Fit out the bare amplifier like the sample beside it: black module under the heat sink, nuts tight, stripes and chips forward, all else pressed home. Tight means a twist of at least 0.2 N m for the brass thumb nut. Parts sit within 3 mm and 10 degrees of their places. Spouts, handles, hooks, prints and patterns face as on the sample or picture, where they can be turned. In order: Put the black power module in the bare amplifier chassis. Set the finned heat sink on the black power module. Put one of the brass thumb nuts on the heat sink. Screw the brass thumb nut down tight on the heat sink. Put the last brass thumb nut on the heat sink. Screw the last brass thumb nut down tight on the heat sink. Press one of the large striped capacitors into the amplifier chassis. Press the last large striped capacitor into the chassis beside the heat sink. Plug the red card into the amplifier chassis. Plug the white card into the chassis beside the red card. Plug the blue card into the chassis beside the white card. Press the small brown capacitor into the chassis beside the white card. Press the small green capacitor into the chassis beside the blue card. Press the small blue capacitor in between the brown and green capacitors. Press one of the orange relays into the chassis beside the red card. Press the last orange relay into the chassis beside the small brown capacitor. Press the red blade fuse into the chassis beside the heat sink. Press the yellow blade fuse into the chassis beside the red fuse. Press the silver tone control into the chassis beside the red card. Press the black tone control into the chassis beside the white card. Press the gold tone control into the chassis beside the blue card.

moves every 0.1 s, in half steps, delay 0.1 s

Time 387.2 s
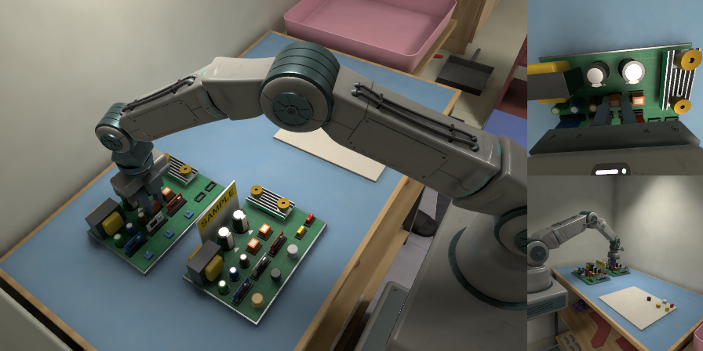C549 R427686390499600500558500582018e504593367

R500536500
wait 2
R500542500
R502550500
hold
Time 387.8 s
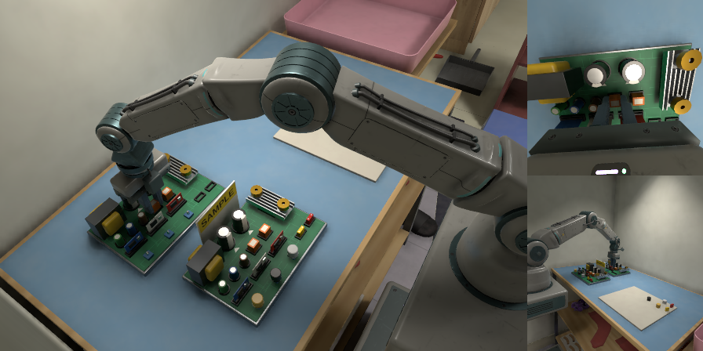C549 R427686390499600501558500582018e504593367

hold
R500528500
R500510500
R500502500
